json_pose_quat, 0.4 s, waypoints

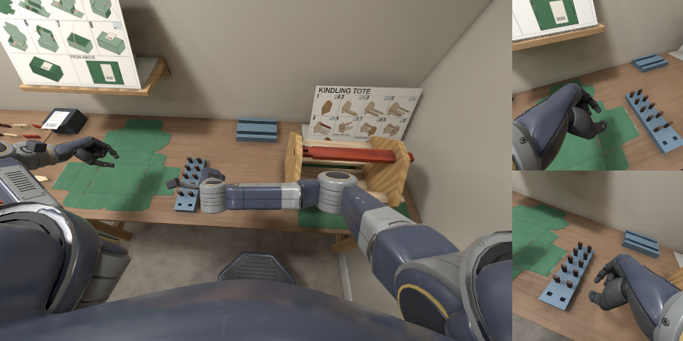R 366 212 993, -5 39 -92, 100 1 -5, 8, tips 15 30 124, 15 63 125, 6 44 74, -10 40 66, -21 39 59. L 415 515 1071, 0 -50 -87, -100 0 0, 9, tips 15 -30 125, 15 -63 126, 6 -44 75, -10 -40 66, -22 -39 60. Base. Head 4 60. Camera 100 7 1604, 50 3 -87, 6 -100 0
{"right": {"position": [0.366, 0.212, 0.993], "rotation": [0.157, -0.694, -0.692, -0.123], "gripper": 0.008, "thumb": [0.015, 0.030, 0.124], "index": [0.015, 0.063, 0.125], "middle": [0.006, 0.044, 0.074], "ring": [-0.010, 0.040, 0.066], "little": [-0.021, 0.039, 0.059]}, "left": {"position": [0.415, 0.515, 1.071], "rotation": [0.182, 0.683, -0.683, 0.183], "gripper": 0.009, "thumb": [0.015, -0.030, 0.125], "index": [0.015, -0.063, 0.126], "middle": [0.006, -0.044, 0.075], "ring": [-0.010, -0.040, 0.066], "little": [-0.022, -0.039, 0.060]}, "base": [0.000, 0.000, 0.000], "head": [0.061, 1.048]}

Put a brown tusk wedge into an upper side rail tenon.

{"right": {"position": [0.375, 0.267, 0.950], "rotation": [0.153, -0.691, -0.691, -0.151], "index": [0.015, 0.064, 0.126], "little": [-0.021, 0.039, 0.060]}, "left": {"rotation": [0.183, 0.683, -0.683, 0.183], "index": [0.015, -0.064, 0.126], "middle": [0.006, -0.043, 0.075], "ring": [-0.010, -0.040, 0.067], "little": [-0.021, -0.039, 0.060]}, "head": [0.058, 1.047]}
